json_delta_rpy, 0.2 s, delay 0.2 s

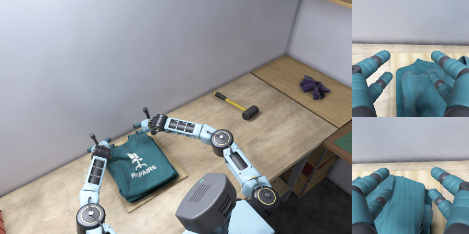R 783 -121 1021, 75 15 -65, 7 -99 -15, 58, tips 19 -37 131, 19 37 131, -19 37 131, -19 -37 131. L 778 113 1021, 75 -15 -64, -7 -99 15, 57, tips 18 37 131, 19 -36 131, -19 -36 131, -19 36 131. Base. Camera -151 232 2049, 61 -37 -71, -56 -83 -5

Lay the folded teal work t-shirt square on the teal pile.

{"right": {"position": {"x": 1.8, "y": 3.8, "z": -4.7}, "rotation": {"roll": -1.4, "pitch": -0.4, "yaw": -0.6}, "grip": 0.39, "thumb": {"thumb_x": 0.0, "thumb_y": 1.7, "thumb_z": 0.2}, "index": {"index_x": 0.0, "index_y": -1.2, "index_z": 0.3}, "middle": {"middle_x": 0.0, "middle_y": -1.2, "middle_z": 0.3}, "ring": {"ring_x": 0.0, "ring_y": 1.7, "ring_z": 0.3}}, "left": {"position": {"x": 1.2, "y": -0.1, "z": -3.7}, "rotation": {"roll": 0.8, "pitch": -0.4, "yaw": 0.2}, "grip": 0.42, "thumb": {"thumb_x": 0.0, "thumb_y": -3.8, "thumb_z": 0.0}, "index": {"index_x": 0.0, "index_y": 2.4, "index_z": 0.0}, "middle": {"middle_x": 0.0, "middle_y": 3.1, "middle_z": 0.0}, "ring": {"ring_x": 0.0, "ring_y": -4.4, "ring_z": 0.0}}}
